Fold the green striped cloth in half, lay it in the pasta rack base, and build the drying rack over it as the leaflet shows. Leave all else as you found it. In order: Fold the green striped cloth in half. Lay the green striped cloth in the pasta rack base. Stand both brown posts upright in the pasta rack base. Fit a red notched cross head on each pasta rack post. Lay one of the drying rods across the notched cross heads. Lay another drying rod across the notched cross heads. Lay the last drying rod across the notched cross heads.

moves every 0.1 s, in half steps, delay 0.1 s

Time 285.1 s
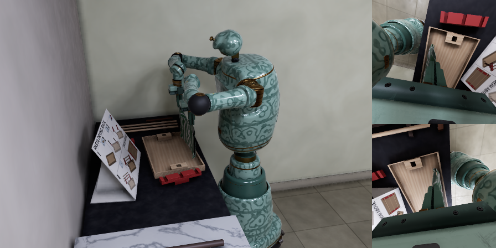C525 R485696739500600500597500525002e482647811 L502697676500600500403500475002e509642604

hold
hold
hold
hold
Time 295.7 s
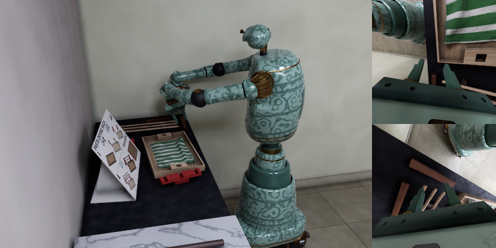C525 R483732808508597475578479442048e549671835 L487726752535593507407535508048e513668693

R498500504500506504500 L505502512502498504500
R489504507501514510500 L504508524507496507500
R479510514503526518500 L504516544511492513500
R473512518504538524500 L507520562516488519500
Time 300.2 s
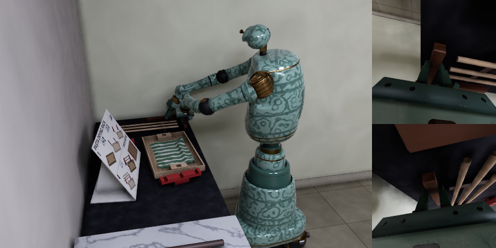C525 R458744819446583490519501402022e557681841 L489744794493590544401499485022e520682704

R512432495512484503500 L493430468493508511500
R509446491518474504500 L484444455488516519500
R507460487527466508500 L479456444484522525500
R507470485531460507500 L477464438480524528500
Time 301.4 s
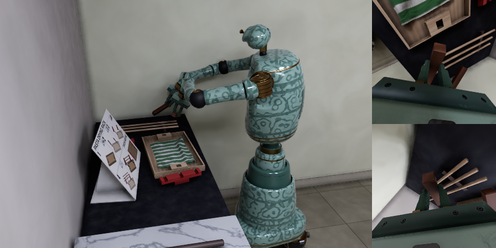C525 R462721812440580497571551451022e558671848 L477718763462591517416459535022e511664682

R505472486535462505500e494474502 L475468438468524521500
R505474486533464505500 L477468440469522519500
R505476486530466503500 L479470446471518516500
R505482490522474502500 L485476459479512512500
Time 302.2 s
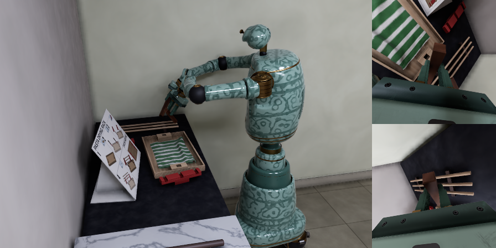C525 R463713808438578502578562505022e557664848 L469708743445583498438460568022e510655673

R502498500500500500500
hold
R500498500
B500501501
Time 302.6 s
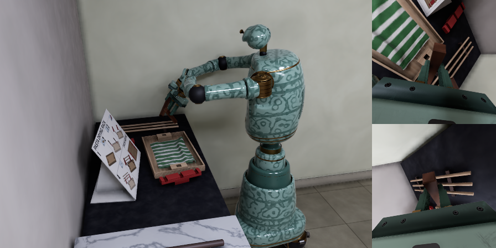C525 R463713807437578502578563505022e557664848 L469708743445583498438460568022e510655673

B497505510
B491512526
B485520543
B481526557
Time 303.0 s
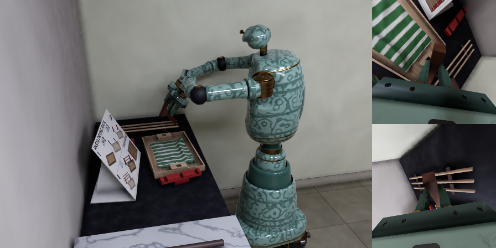C525 R462713801437578499578562508022e554664844 L469709737445583496436461566022e513655667

L503498494 B478529564
B477529566
B479527560
B484522548
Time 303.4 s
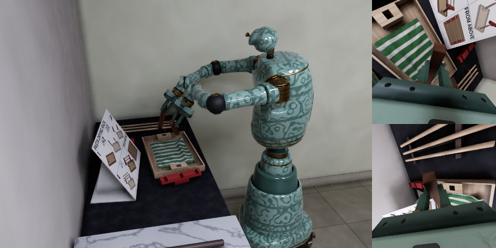C525 R459713758439578488575562522022e542664817 L478709696446583487425460553022e533655637

B489515532
B495507515
hold
hold
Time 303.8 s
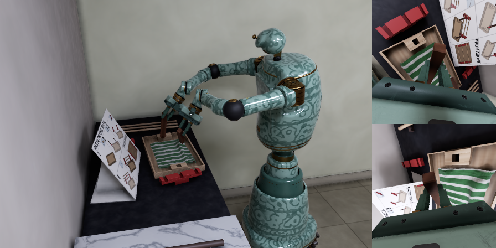C525 R461713733440578483572562529022e537664801 L487709674448583482420460545022e548655620

hold
hold
hold
hold
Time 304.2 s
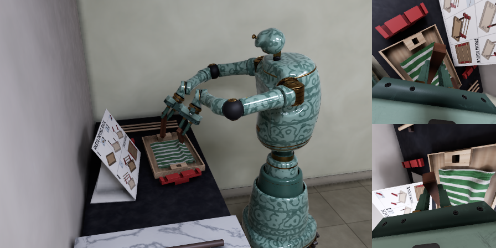C525 R461713734440578482572563529022e537664802 L486709675448583482420460545022e547655621

hold
R502496500504494504500 L500498500498504502500
R502494500509488507500 L500496498494508504500
R504492500517478513500 L500496498487514507500
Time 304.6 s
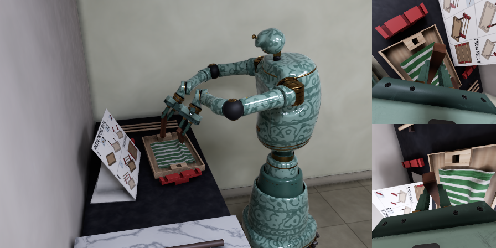C525 R461713734440578482572563531022e538664802 L486709675447583482421460546022e547655621

R504490498523468516500 L498494498481520510500
R504486498530464520500 L498494498479524512500
R504486498532462521500 L498494496477526512500
R506488496532462521500 L498494494475526512500
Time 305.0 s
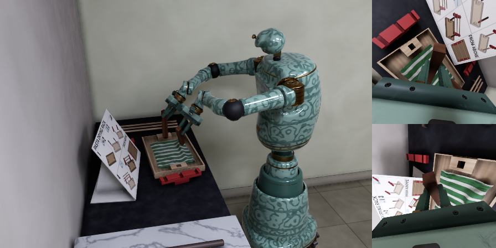C525 R462711734435574482556563554022e538663803 L486708675440577480431462561022e548655620

R504486496532462521500 L498494496475524512500
R504486498534462521500 L498492496475522512500
R504486498536464523500 L498492496473522512500
R506488498536466523500 L498492496473522512500
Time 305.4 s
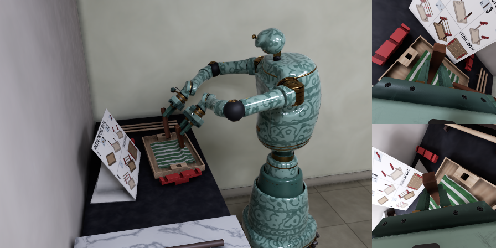C525 R462708733429567480524550583022e539661805 L485707674428566478448470580022e548656619

R506486496536466523500 L498494496473520512500
R504486496538466523500 L498494496471520510500
R504486498538468523500 L498492498471520510500
R504486498536470521500 L498492498471518510500
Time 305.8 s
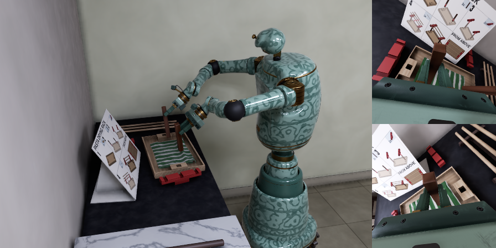C525 R463706732424561480498530596022e539659806 L484706673421556477462482591022e548655619

R506488498534472519500 L500494498473514510500
R504490498525480514500 L500494498481510508500
R502494500517486511500 L500496498486508505500
hold
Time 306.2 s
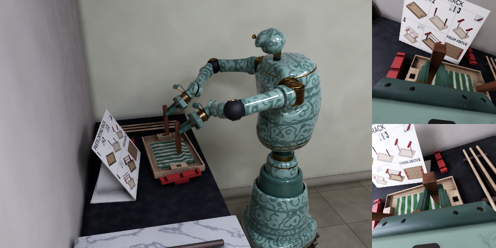C525 R464704732420556479477504597022e539657807 L484705673414546477472498596022e548655619

R502498500502498502500
hold
R502498500
hold
R499500506 L501500492
R495502514 L502504482
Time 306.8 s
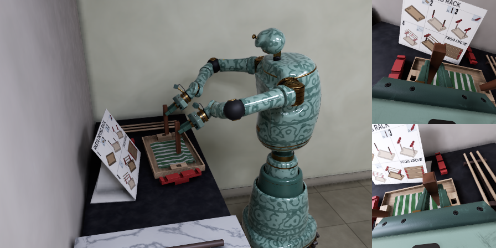C525 R464703732419555478474500597022e539656807 L483704672414545477474500597022e548655619

R490506529 L503508466
R487510541 L502512454
R484512549e512492523 L504514446500500502500
R482512550e514494525 L503516444
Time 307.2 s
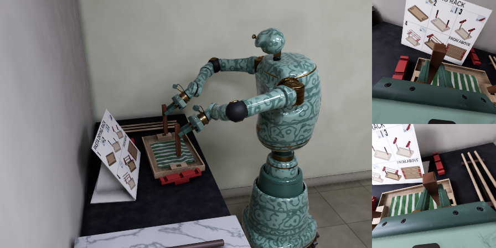C525 R461705739419555478474500597022e541656812 L483707664413544477474500597022e552655612

R485512541 L502516454
R490516529 L503518468
R495518516502502500500 L503518484
R498518504 L501518494e500504500
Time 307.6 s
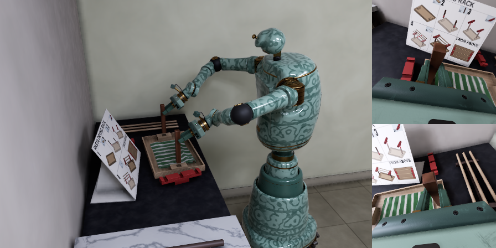C525 R459708746419555478474500597022e543657814 L484710656413544477474500597022e555656607

R502516500500500500500 L500518498e496504504
R502516500 L500516500
R502512502 L502512500
R500506500 L502506500502500500500
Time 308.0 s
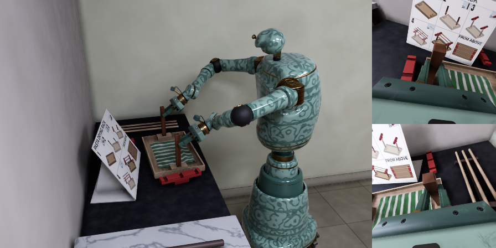C525 R458712747419555479475500597022e543659814 L484714655413544477474500597022e554657608

R500504500 L502506500
hold
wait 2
R500504500 L500510500
R500508500 L500512500
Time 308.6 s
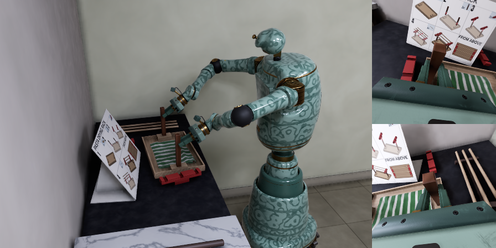C525 R458713747419555479474500597022e543659814 L484714655413543477474500597022e555658608

R500516500 L500520500
R500522500 L500528500
R500528500 L500534500
R500532500 L500534502
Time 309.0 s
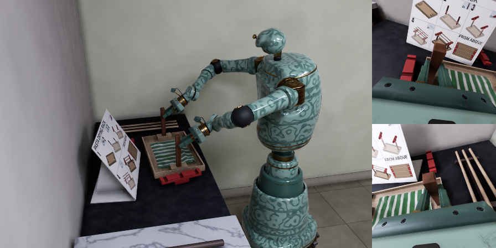C525 R459714747419554479474500597022e543661814 L484716655412542477474499597022e554659608

R498536500 L498538500
R498538500 L498540500
R498534500 L498534500
R498528500 L500530500
